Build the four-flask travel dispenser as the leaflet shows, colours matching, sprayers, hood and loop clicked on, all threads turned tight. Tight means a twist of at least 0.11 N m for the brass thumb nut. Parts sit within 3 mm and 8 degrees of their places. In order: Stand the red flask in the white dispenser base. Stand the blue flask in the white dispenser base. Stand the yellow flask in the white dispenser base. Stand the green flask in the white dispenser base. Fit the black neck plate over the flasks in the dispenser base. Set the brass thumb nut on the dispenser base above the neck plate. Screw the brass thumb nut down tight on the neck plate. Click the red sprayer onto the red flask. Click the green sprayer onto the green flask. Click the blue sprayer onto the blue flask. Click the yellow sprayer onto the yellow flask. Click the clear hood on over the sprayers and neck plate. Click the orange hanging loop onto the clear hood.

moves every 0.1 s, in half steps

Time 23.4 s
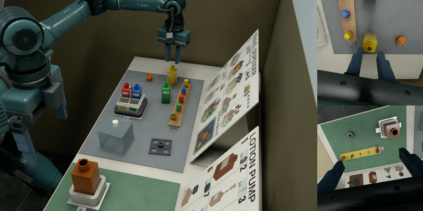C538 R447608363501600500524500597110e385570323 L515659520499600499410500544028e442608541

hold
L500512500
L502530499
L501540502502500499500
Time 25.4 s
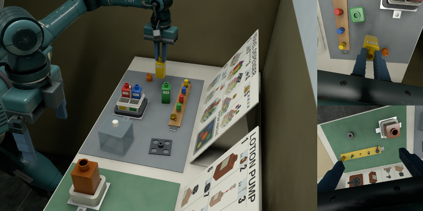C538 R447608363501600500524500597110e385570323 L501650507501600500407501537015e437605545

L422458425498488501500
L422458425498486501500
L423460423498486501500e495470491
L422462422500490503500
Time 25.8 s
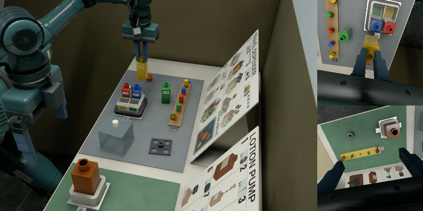C538 R447608363501600500524500597110e385570323 L485641491501600500404501528015e434602545

L424468425500490503500
L440492441
L458514459498496501500
L479516478
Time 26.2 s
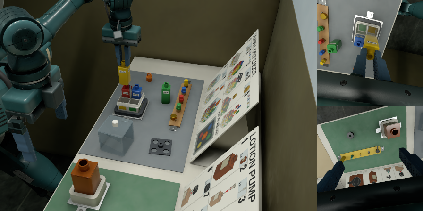C538 R447608363501600500524500597110e385570323 L472638478500600500403500523015e435597542

L494508492
hold
L500500500
L500504500
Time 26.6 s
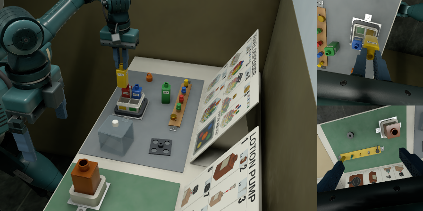C538 R447608363501600500524500597110e385570323 L471639477500600500403500523015e435598542

L500526500
L499548498
L497554500e499514506
L500546500
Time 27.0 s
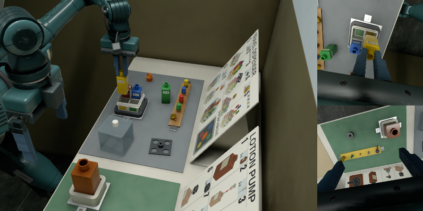C538 R447608363501600500524500597110e385570323 L471647477500600500403500523015e436600543

L500536500
L500530500
L500530500
L500530500
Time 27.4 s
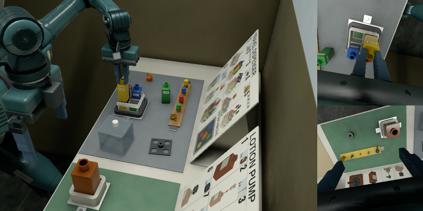C538 R447608363501600500524500597110e385570324 L471655477500600500403500523015e436603544

L500532500
L500534500
L500536500
L500534500
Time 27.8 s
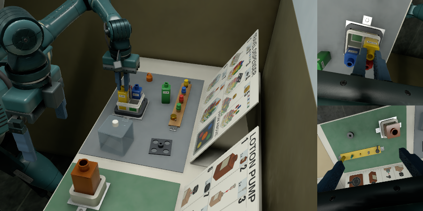C538 R447608363501600500524500597110e385570324 L471662477500600500403500523015e437605544

L500520500
hold
hold
L498500501500500500510
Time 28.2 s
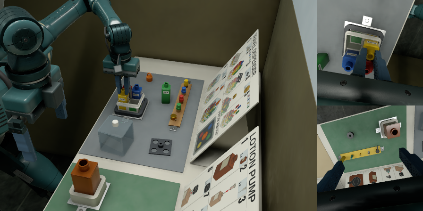C538 R447608363501600500524500597110e385570324 L471665477500600500403500523015e437606544

L500500500500500500508
L500500500
hold
L500496500500500500505
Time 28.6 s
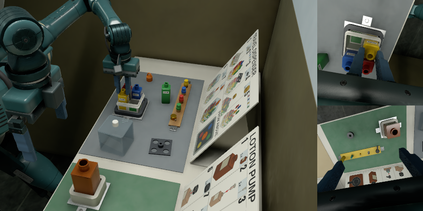C538 R447608363501600500524500597110e385570324 L471665477500600500403500523023e437606544

L500474500e494486499
L507450502500498500500e493478498
L534442513500494500500
L565450524500490500500
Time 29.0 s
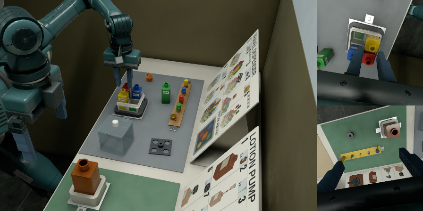C538 R446608363501600500524500597110e385570324 L474656478500600500402500521028e436603544

L588480533500486500500
L599510537502484499500
L604526541502484499500e529498476
L601528540500486500500
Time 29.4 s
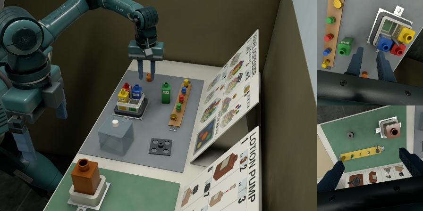C538 R447608363501600500524500597110e385570323 L494656486500600500401500510028e441602540

L586522535500490500500
L566518526502494499500
L536510515
hold
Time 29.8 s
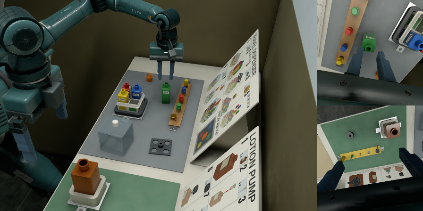C538 R447608363501600500524500597110e385570323 L508659492499600500400499505028e446603535

hold
hold
L502520499
L503538500499498498500
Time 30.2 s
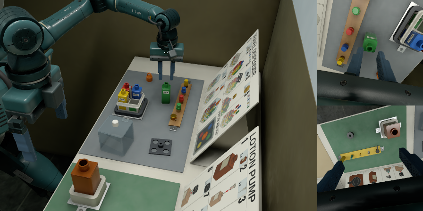C538 R447608363501600500524500597110e385570323 L508660492500600500400500505028e447603535

L503542500
L500532500
L499516498
L500504500
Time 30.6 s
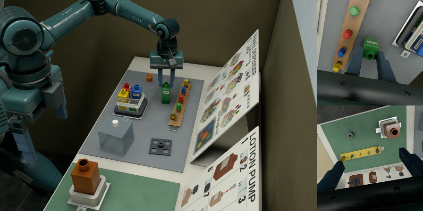C538 R447608363501600500524500597110e385570323 L508667492501600500400501504028e447606536

hold
L500500500500500500480
hold
hold
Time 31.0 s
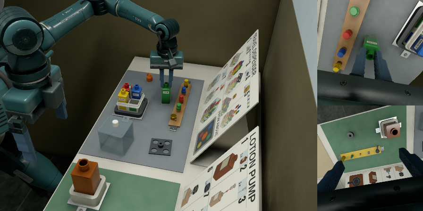C538 R447608363501600500524500597110e385570323 L508667492501600500400501504016e447606536

hold
hold
hold
L499486498
L495462497500502500500
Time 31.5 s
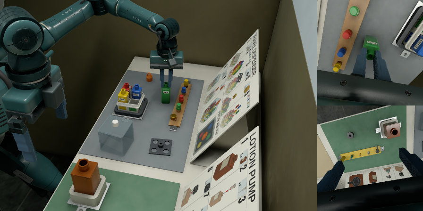C538 R447608363501600500524500597110e385570323 L508666492501600500400501504015e447606536

L477438485500506500500e487472500
L453426472500510500500
L434420461501512502500
L429422458501514502500
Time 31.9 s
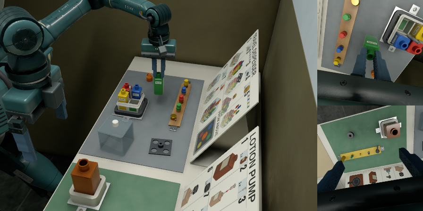C538 R447608363501600500524500597110e385570323 L499652486501600500401501511015e443600537

L426424455501514502500
L424428456498514501500
L433450460498512501500
L449490470501508502500
